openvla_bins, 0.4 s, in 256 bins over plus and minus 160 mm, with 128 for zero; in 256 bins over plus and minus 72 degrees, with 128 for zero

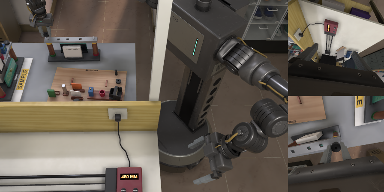R -535 -339 1511, -4 59 81, -100 3 -7, 29. L 165 216 891, -60 49 63, 5 81 -58, 110. Base. Camera 1226, 4 -58 -81

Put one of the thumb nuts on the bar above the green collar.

128 132 133 128 128 128 43 128 128 128 128 128 128 255 128 128 128
